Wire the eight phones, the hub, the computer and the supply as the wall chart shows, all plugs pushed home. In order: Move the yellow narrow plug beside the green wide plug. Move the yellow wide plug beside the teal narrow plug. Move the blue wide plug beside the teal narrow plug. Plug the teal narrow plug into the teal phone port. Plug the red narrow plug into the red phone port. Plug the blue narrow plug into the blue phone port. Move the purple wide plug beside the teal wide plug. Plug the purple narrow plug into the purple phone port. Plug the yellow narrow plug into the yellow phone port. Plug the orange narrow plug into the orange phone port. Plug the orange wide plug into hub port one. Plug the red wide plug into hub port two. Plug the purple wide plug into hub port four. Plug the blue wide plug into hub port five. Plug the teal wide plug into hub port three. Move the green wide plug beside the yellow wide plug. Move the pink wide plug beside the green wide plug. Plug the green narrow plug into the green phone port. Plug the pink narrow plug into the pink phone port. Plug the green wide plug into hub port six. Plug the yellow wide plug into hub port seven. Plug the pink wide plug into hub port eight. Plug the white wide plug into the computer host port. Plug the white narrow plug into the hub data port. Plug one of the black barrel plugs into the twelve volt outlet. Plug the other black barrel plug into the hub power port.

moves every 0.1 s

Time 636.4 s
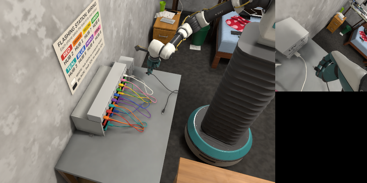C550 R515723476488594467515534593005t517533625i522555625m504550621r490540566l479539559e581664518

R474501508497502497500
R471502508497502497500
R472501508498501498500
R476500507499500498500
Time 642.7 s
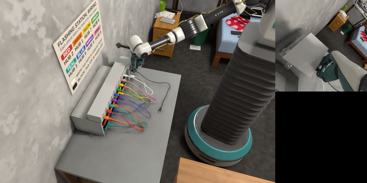C550 R492724483493592463519538590005t514534625i523557626m505552624r490540566l479539559e571658495

R498496500t501508498m500499499
hold
hold
hold
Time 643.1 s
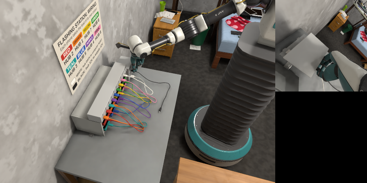C550 R492724482493592463519538590005t514536625i523559626m505554624r490540566l479539559e571658494

hold
Rt501501499
Ri500497499
Rt501502499
Rt501504499i500498499
Rt502505499
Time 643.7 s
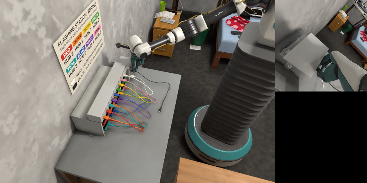C550 R492724482493592463519538590005t514535624i523558626m505553624r490540566l479539559e571658494

Rt502506499
Rt502512498i497490497m500492495
R499496501t503518496i497489496m500490494
Rt503520494
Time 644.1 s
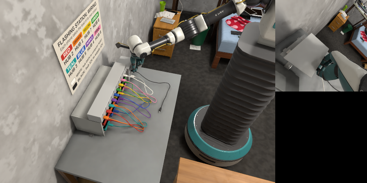C550 R492724482493592463519538590004t515536625i521558626m504552623r490540566l479539559e571658494

Rt505526490m501492495
Rt506531486
Rt506531485
Rt506531485
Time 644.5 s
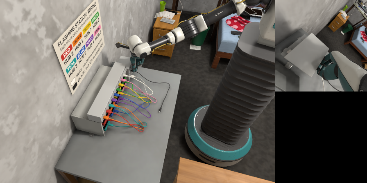C550 R492724482493592462519538590002t514540624i521560626m504555624r490540566l479539559e571658494

hold
hold
hold
R499497502
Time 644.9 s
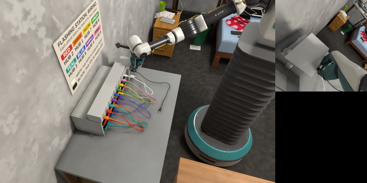C550 R492724482493592462519538590002t514540624i521560626m504555624r490540566l479539559e571658494

R498496503
R497495503
R497495503
R496495502
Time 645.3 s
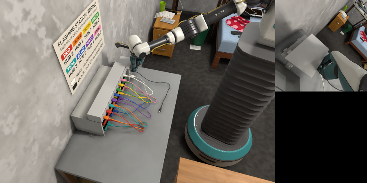C550 R491723482493592462519538590000t514548622i521557625m503555624r490540566l479539559e570657492

R496496502t501495502
Rt501489503
R496497502498500502500t501485504
R496496501t502486503
